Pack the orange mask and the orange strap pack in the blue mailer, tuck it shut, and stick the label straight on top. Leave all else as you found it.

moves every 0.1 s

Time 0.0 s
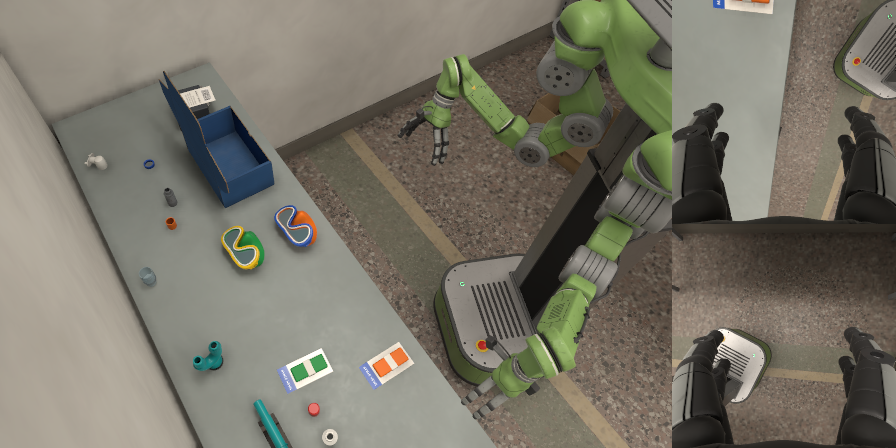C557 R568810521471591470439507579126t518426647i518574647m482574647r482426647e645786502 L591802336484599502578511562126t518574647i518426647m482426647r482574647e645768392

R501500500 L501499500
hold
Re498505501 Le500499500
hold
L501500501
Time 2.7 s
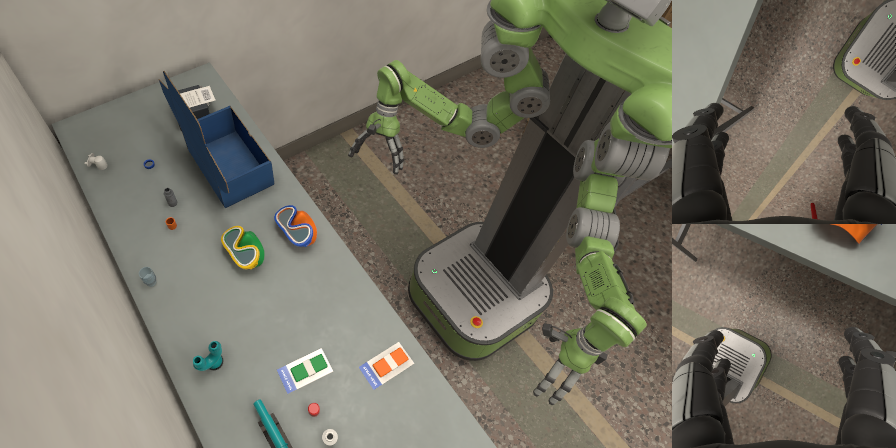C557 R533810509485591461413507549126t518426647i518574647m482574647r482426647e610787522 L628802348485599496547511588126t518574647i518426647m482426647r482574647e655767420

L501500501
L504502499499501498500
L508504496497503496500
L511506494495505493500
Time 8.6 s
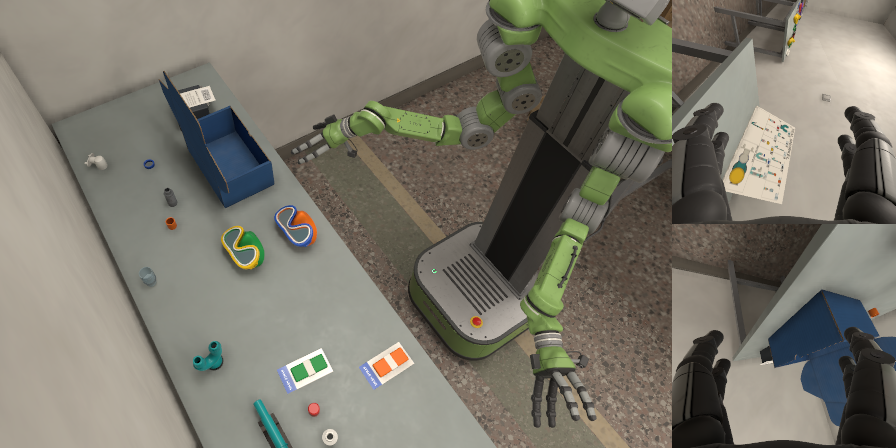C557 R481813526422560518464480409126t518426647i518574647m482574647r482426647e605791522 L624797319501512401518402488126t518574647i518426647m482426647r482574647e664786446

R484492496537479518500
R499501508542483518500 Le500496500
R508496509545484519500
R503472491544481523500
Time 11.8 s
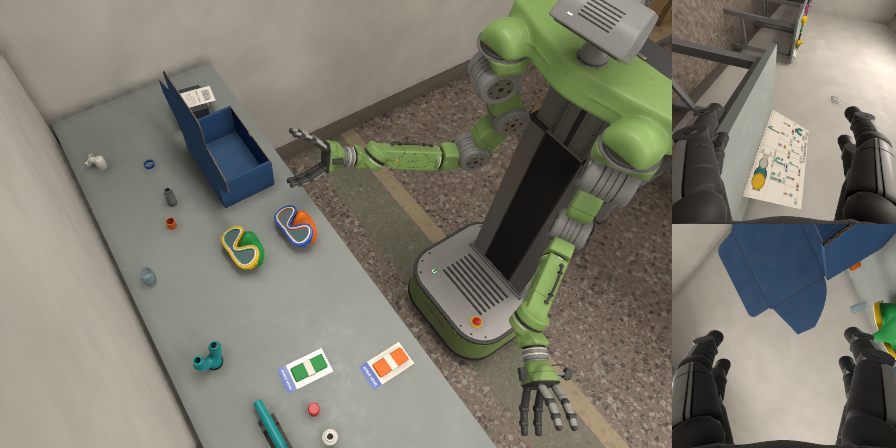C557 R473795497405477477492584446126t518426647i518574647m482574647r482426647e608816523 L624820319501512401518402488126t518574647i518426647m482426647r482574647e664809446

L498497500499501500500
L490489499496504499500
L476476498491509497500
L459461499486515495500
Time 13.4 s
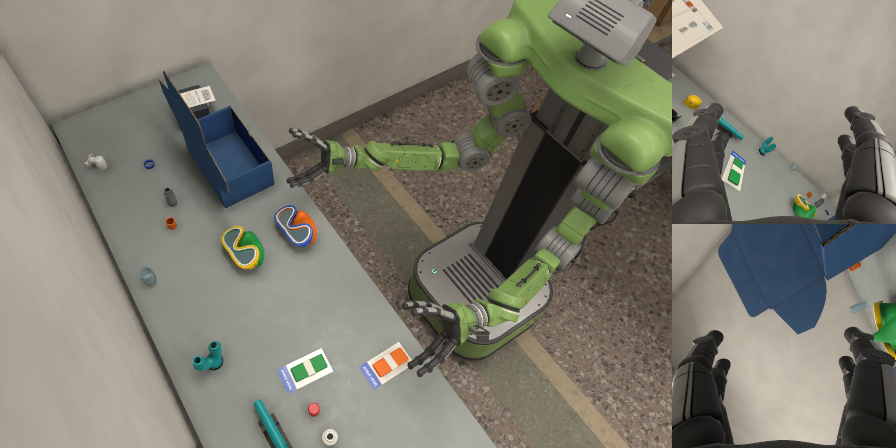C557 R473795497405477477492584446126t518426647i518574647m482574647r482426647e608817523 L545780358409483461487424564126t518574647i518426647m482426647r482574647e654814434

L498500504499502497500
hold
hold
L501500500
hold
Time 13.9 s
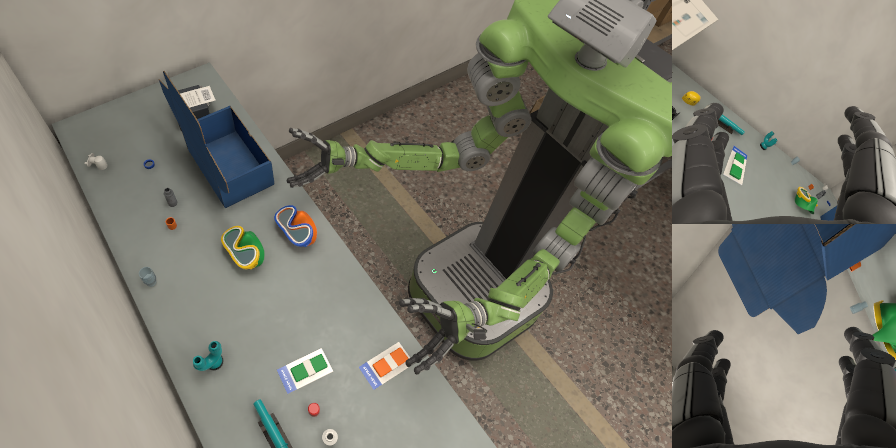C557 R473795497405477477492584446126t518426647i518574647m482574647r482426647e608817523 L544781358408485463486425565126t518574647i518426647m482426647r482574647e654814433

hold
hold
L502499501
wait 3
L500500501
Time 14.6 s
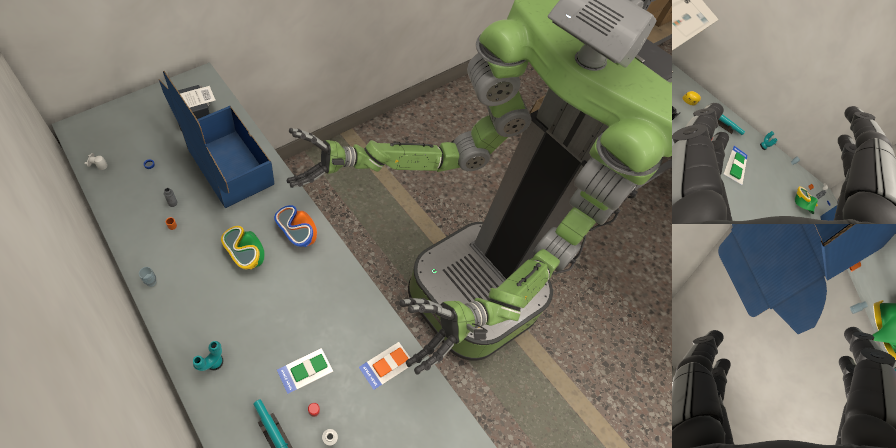C557 R473795497405477477492584446126t518426647i518574647m482574647r482426647e608817523 L545781359408485463486425565126t518574647i518426647m482426647r482574647e654814433

L497501504498502498500
L492504510496504494500
L486508518494507488500
L482514524491509483500
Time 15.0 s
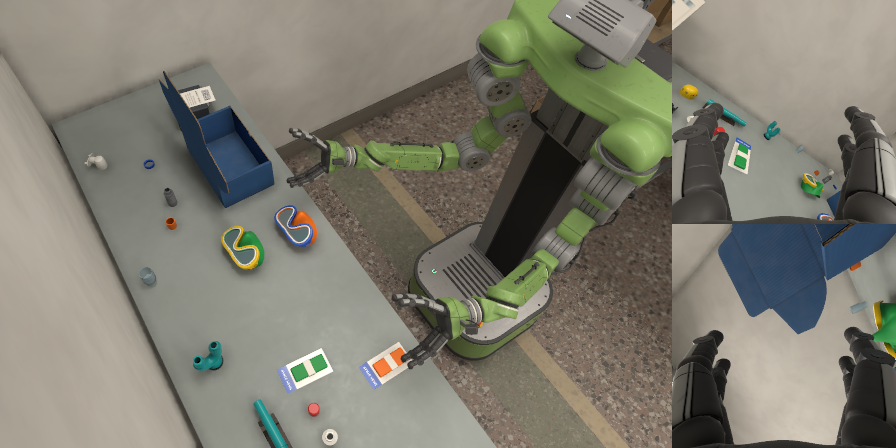C557 R473795497405477477492584446126t518426647i518574647m482574647r482426647e608817523 L540783364405494470482431570126t518574647i518426647m482426647r482574647e653814433

L481521527489510478500
L484527525488509473500
L490530520487507470500
L498532512487504468500
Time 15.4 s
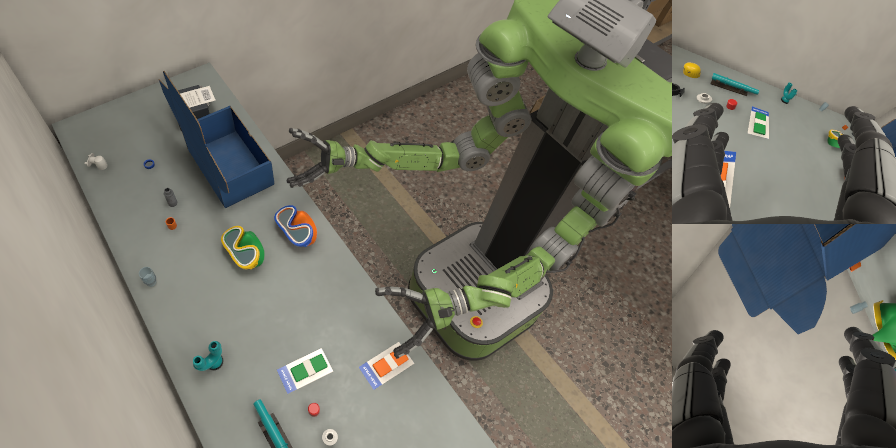C557 R473795497405477477492584446126t518426647i518574647m482574647r482426647e608817523 L534796373406526479469455584126t518574647i518426647m482426647r482574647e650810431

L506530504487501468500
L514524496487497470500
L519518491489495473500
L520512489490493477500
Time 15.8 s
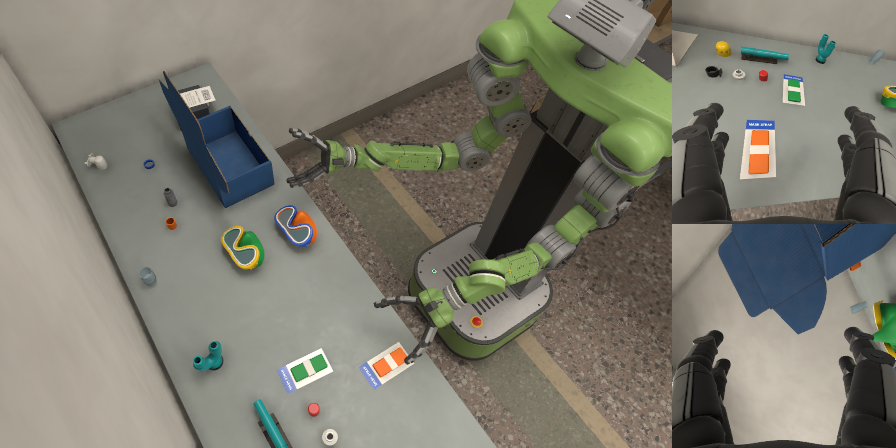C557 R473795497405477477492584446126t518426647i518574647m482574647r482426647e608817523 L540807371424556468453486587126t518574647i518426647m482426647r482574647e646806430

L518507490492493482500
L515503492495495488500
L509500496497497493500
hold
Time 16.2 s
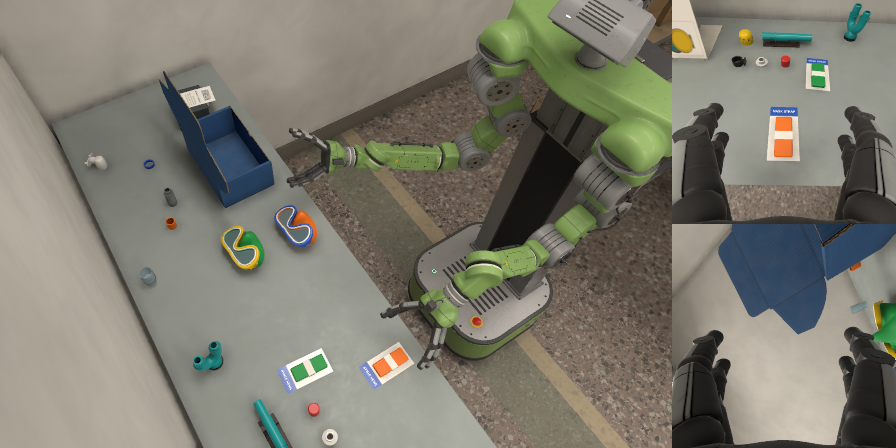C557 R473795497405477477492584446126t518426647i518574647m482574647r482426647e608817523 L545808368435564459447500585126t518574647i518426647m482426647r482574647e644804429

L501499500
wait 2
R501499500
R501496497502499502500
R502490490505496504500
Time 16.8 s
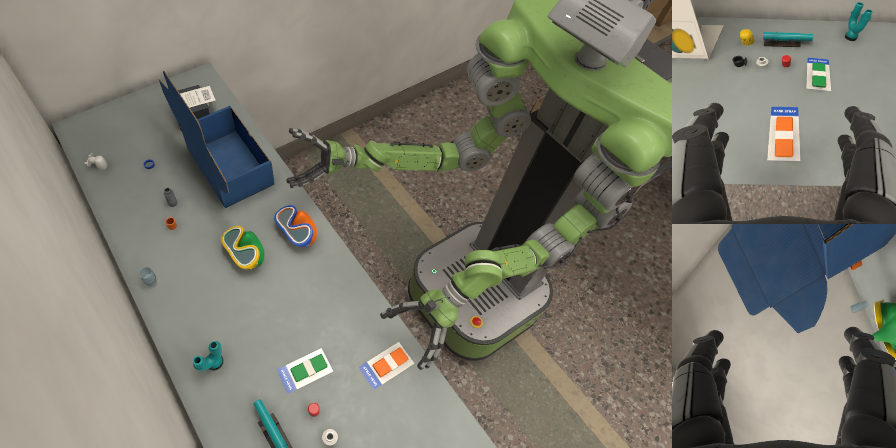C557 R473794496406476476492585447126t518426647i518574647m482574647r482426647e608817523 L545808368435564459446500584126t518574647i518426647m482426647r482574647e644804429

R504482480510493508500
R507476469515490511500
R511474460520488514500e488501498
R515475452525485516500e486502497 Le499501499
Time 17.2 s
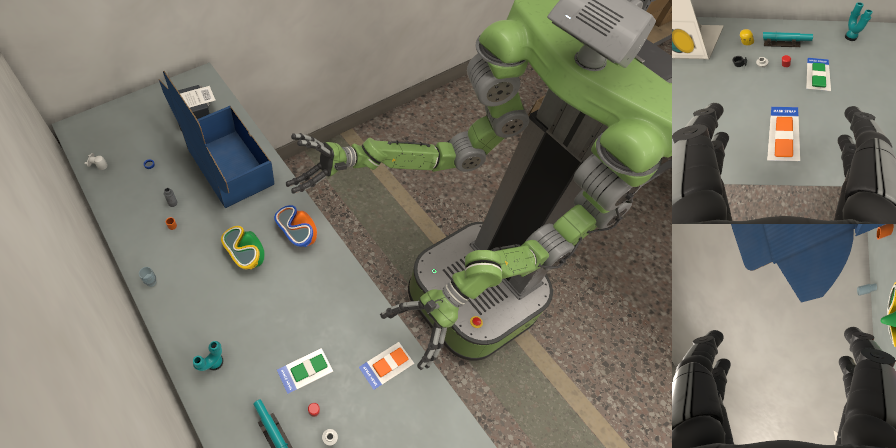C557 R476785482415469456484593467126t518426647i518574647m482574647r482426647e605816522 L545808368435564459446500584126t518574647i518426647m482426647r482574647e644804429

R519479447530483518500
R522485445535482518500
R523497448538482518500
R522508453542483518500
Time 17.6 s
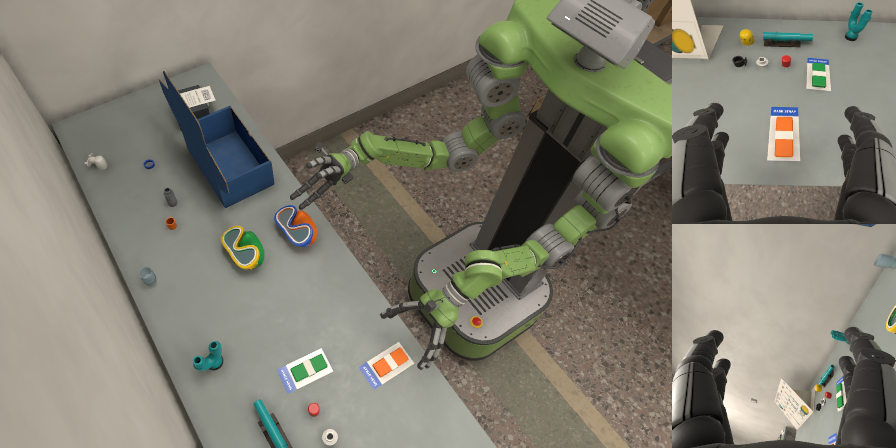C557 R485782459436481425463593508126t518426647i518574647m482574647r482426647e598815521 L545808368435564459446500584126t518574647i518426647m482426647r482574647e644804429

R519520463544485516500
R514528475546488514500
R508533490546490512500
R501533504545493510500
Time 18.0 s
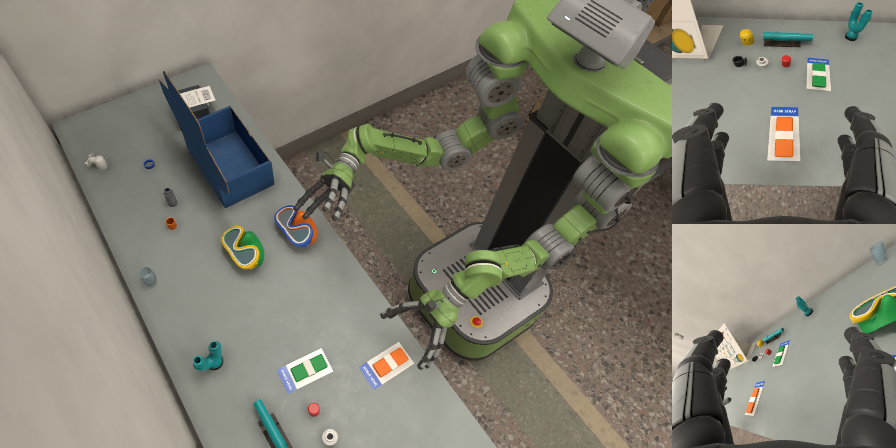C557 R490795450449523417443563552126t518426647i518574647m482574647r482426647e592811519 L545808368435564459446500584126t518574647i518426647m482426647r482574647e644804429

R496530517543497508500
R493525526540500506500
R492519532536502505500
R491512534531503504500
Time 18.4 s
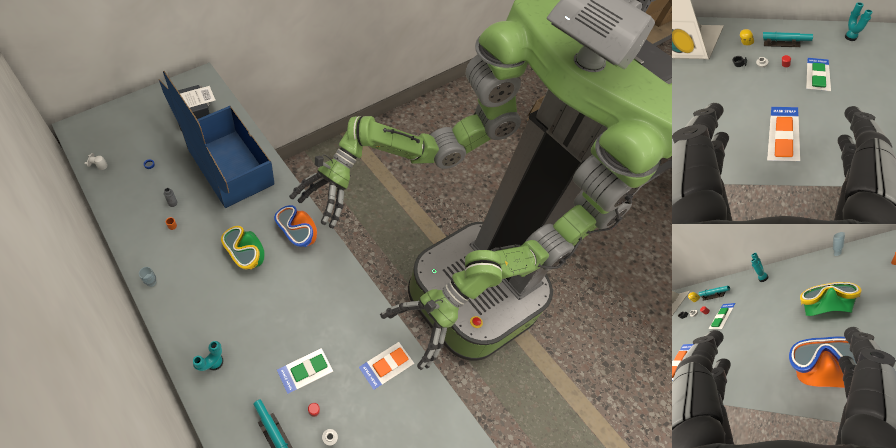C557 R486806462445558440440523576126t518426647i518574647m482574647r482426647e587807517 L545808368435564459447500584126t518574647i518426647m482426647r482574647e644804429

R493507532526504502500
R495503527520504501500
R497501520514504501500
R498500512
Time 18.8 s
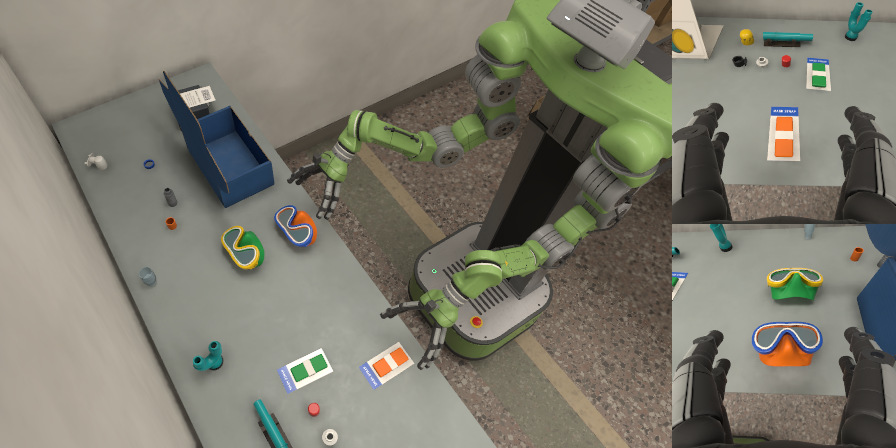C557 R484808473442570459444501583126t518426647i518574647m482574647r482426647e584804516 L545808368435564459447500584126t518574647i518426647m482426647r482574647e644804429

R500499505503501500500
hold
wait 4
R502499500
hold
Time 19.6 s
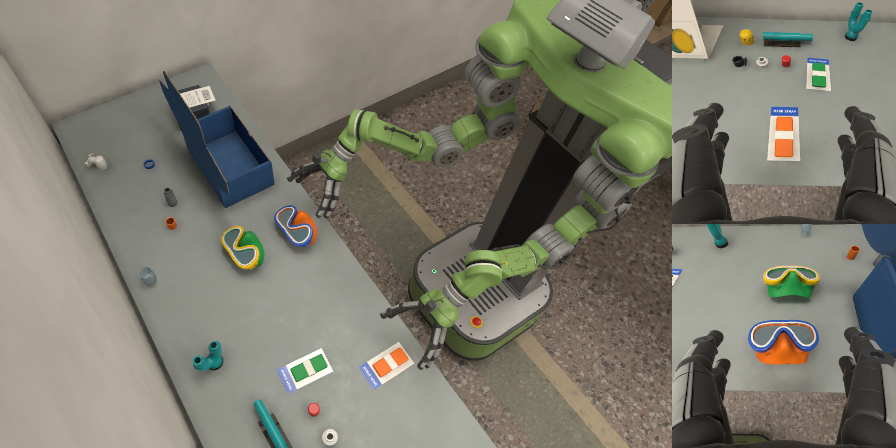C557 R484807473442571460444500583126t518426647i518574647m482574647r482426647e584803516 L545808368435564459447500584126t518574647i518426647m482426647r482574647e644804429

hold
R501499500
R501502500 L501502500
R501509500e500509500 L501509500e500509500
R501517500e500518500 L501517501e500517500
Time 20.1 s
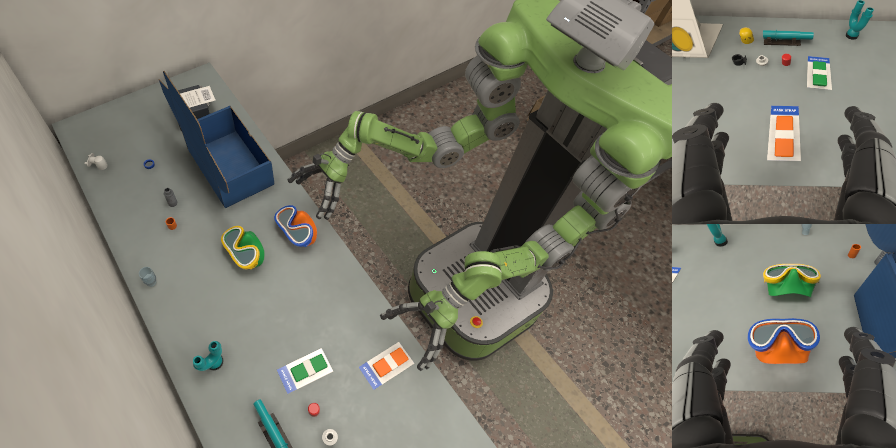C557 R484810473442571461444500583126t518426647i518574647m482574647r482426647e584805516 L546811368435564459446500584126t518574647i518426647m482426647r482574647e644805429

R501522500e500523500 L501523501e500523500
R500520500e499522500 L500520500e499522499
R501515500e499518500 L501515500e498518499
hold
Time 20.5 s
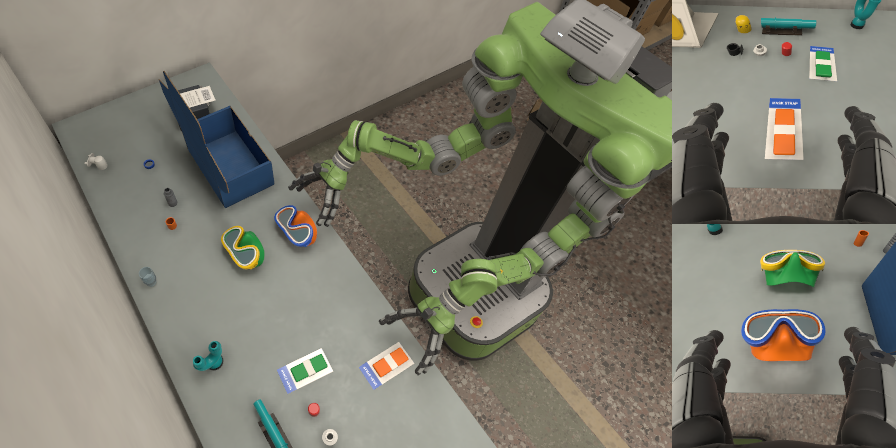C557 R484818473442571460444500583126t518426647i518574647m482574647r482426647e584813516 L545819368435564459447500584126t518574647i518426647m482426647r482574647e644814429

hold
R501499501
hold
hold
hold
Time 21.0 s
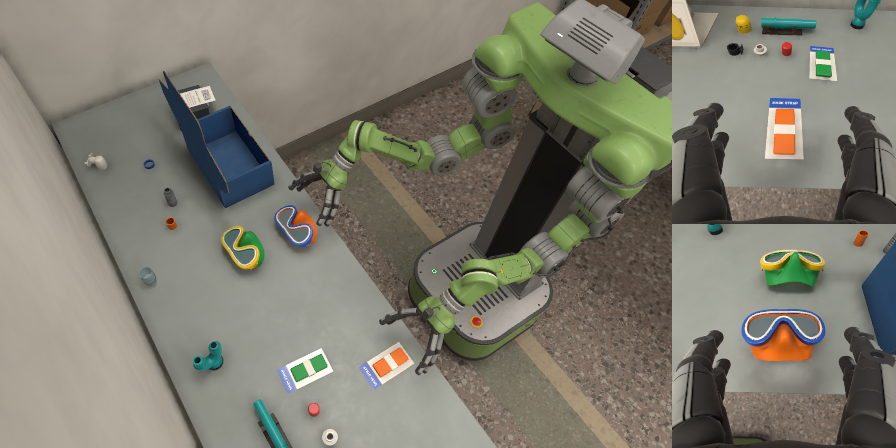C557 R484818473442571460444500583126t518426647i518574647m482574647r482426647e584814516 L545818368435564459447500584126t518574647i518426647m482426647r482574647e644814429

Rt500495497i500506497m500506497r500494497
Rt500485491i500515492m500515492r500485492
Rt500478485i500523486m500523486r500477486
Rt500479484i500522485m500522485r500478485
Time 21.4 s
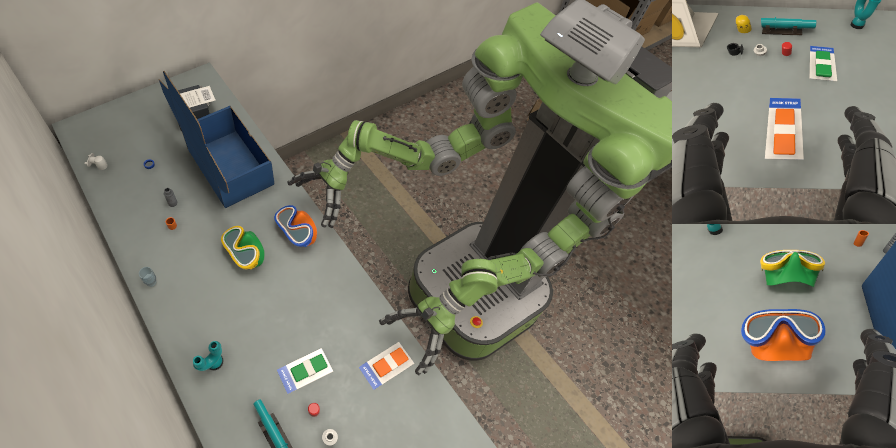C557 R484818473442571460444500583126t518404632i518595634m482595634r482405634e584814516 L546818368435564459447500584126t518574647i518426647m482426647r482574647e644814429

Ri500515489m500515489r500485489
Rt500495495
hold
hold
R495508496501500499500t500503502i500496502m500496502r500504502 L491517495t500497500i500503500m500503500r500497500
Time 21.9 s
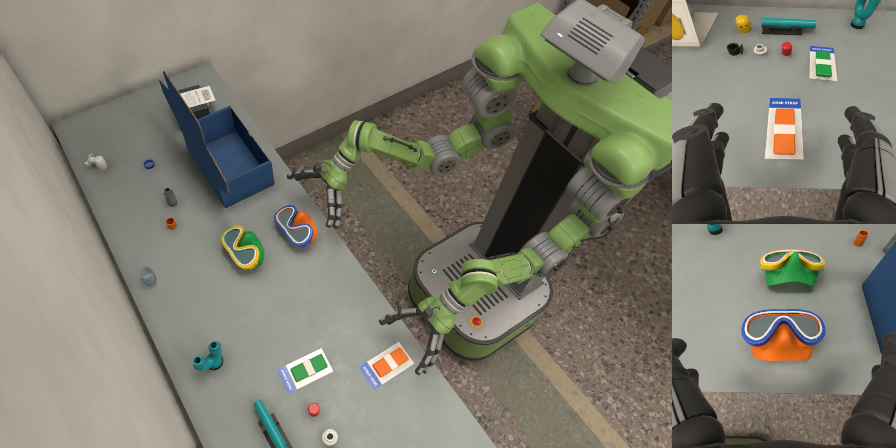C557 R484818473442571461444500583126t518399627i518602629m482602629r482398629e583814516 L545819368435564459446500584126t518574647i518426647m482426647r482574647e643815429

R490517492502500498500t500505504i500494503m500494503r500506503 L482533490t500491500i500509500m500509500r500491500
R486523490502499497500t500505504i500495503m500495503r500505503 L480539489t500488500i500512500m500512500r500488500
R486523490502499497500t500505504i500494503m500494503r500506503 L484532491t500490500i500511500m500511500r500489500
R487521491502500497500t500505504 L491524495t500493500i500511500m500511500r500489500
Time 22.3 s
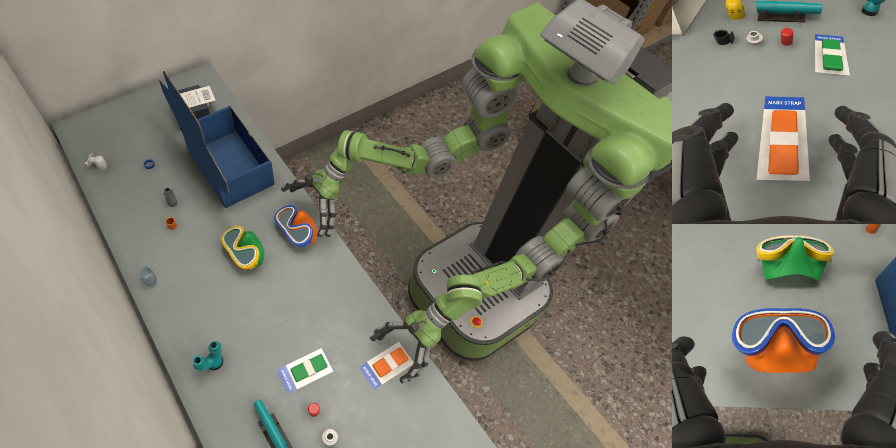C557 R479826469445574462443500582126t518405632i518595633m482595633r482405633e579814514 L538832364436565459446500584107t518562647i518439647m482439647r482561647e641817428

R489519492502500497500t500503501i500495503m500495503r500505503 L497516498t500495500i500511500m500511500r500489500
R493512495t500501501i500499501m500499501r500501501 L500508500t500495500i500511500m500511500r500489500
Rt500501501i500496503m500496503r500504503 Lt500494500i500511500m500511500r500489500
Rt500506504i500488506m500488506r500512506 Lt500493500i500511500m500511500r500489500
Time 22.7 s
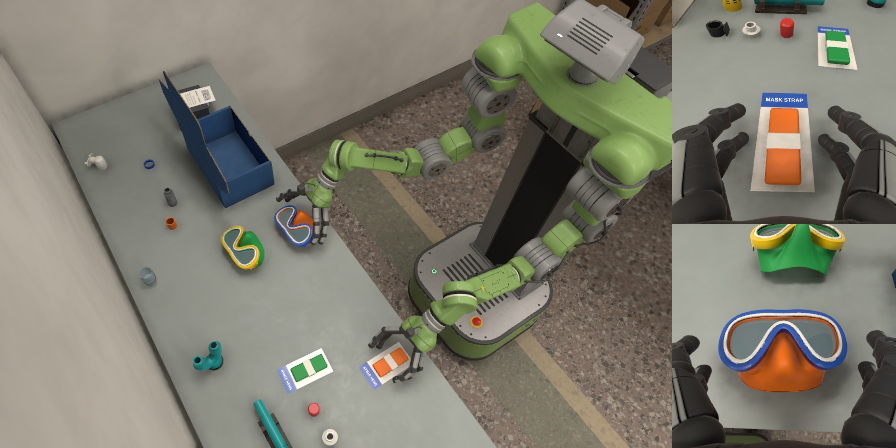C557 R476832467447577463443500582126t518408634i518591636m482591636r482409636e576814512 L537837363435564459446500584087t518554647i518452647m482452647r482548647e641818428

Rt500499499i500499500m500499500r500501500 Lt500492500i500511500m500511500r500489500
Rt500499500i500505497m500505497r500495497 Lt500491500i500512500m500512500r500488500
L501500500t500491500i500505500m500505500r500495500
Lt500491500i500505500m500505500r500495500
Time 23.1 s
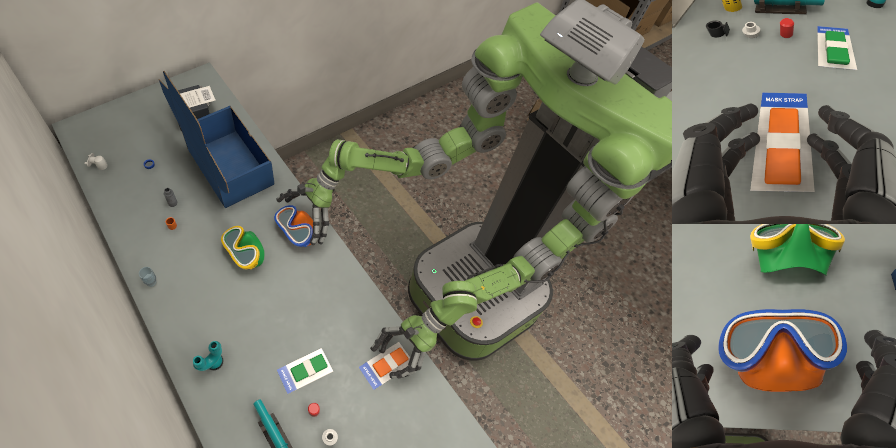C557 R476832467447577463443500582126t518409635i518590636m482590636r482410636e576814512 L537837363435564459447500584063t518543647i518464647m482464647r482536647e641818428

Lt500490500
Lt500498499i500506499m500506499r500494499
Lt500493498i500513497m500513497r500486497
R501501500t500504503i500496503m500496503r500504503 Lt500488497i500520495m500520495r500480495
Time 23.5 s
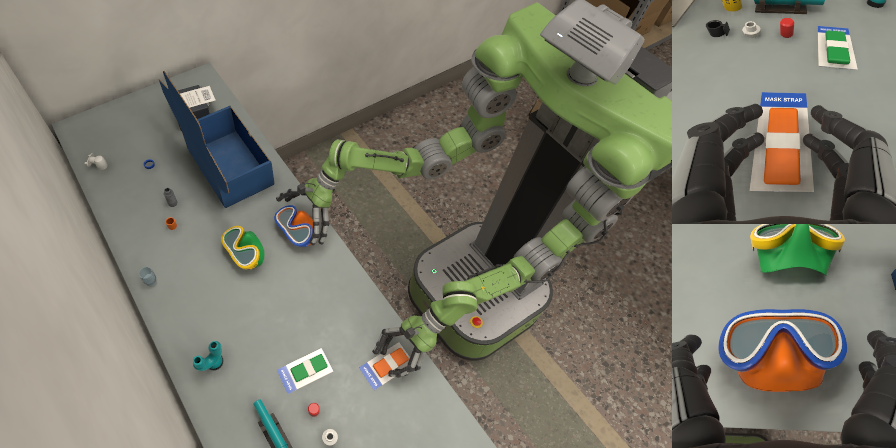C557 R476832467447577463443500582126t518409635i518592635m482592635r482408635e576814512 L537837363435564459447500584048t518535646i518471646m482471646r482529646e641818428

R499506499t500505504i500495504m500495504r500505504 Lt500498501i500496501m500496501r500504501
R498512498t500505504i500495504m500495504r500505504 Lm500493501r500508501
R497514497t500505503i500495504m500495504r500505504 Lm500492501r500509501
R498513498t500505503i500494504m500494504r500506504 Lm500496500r500504500
